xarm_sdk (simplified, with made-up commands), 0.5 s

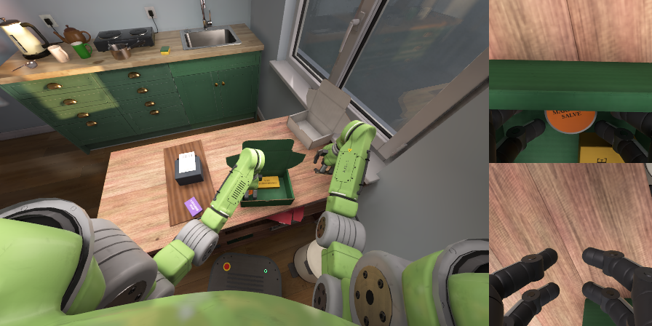R 549 -299 898, 18 7 -98, -98 1 -18, 22, tips 19 -19 147, 18 19 147, -18 19 147, -18 -19 147. L 444 13 799, 0 0 -100, 99 14 0, 49, tips 19 32 146, 18 -33 146, -18 -32 146, -18 32 146. Base. Camera 105 6 1520, 57 5 -82, 9 -100 0
right.set_servo_cartesian([548.9, -299.1, 898.1, -169.6, 4.2, -90.1])
right.set_gripper_position(147)
right.move_thumb(18.5, -19.0, 146.8)
right.move_index(18.4, 18.9, 146.7)
right.move_middle(-18.4, 18.8, 146.8)
right.move_ring(-18.4, -19.0, 146.6)
left.set_servo_cartesian([443.6, 13.2, 799.0, -180.0, -0.1, 97.9])
left.set_gripper_position(331)
left.move_thumb(18.8, 32.4, 146.5)
left.move_index(18.4, -32.7, 146.4)
left.move_middle(-18.4, -32.3, 146.1)
left.move_ring(-18.4, 32.0, 146.0)
base.move(0.0, 0.0, 0.0)

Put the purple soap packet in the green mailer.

right.set_servo_cartesian([548.8, -299.3, 898.1, -169.6, 4.2, -90.1])
right.set_gripper_position(146)
right.move_thumb(18.5, -18.9, 146.8)
right.move_index(18.4, 18.8, 147.1)
right.move_middle(-18.4, 18.9, 147.1)
right.move_ring(-18.4, -18.9, 146.9)
left.set_servo_cartesian([443.4, 13.4, 846.1, -179.9, -0.2, 97.9])
left.set_gripper_position(334)
left.move_thumb(18.8, 33.1, 146.5)
left.move_index(18.4, -33.7, 146.4)
left.move_middle(-18.4, -32.8, 146.0)
left.move_ring(-18.4, 32.5, 145.9)
base.move(0.0, -0.1, 0.0)
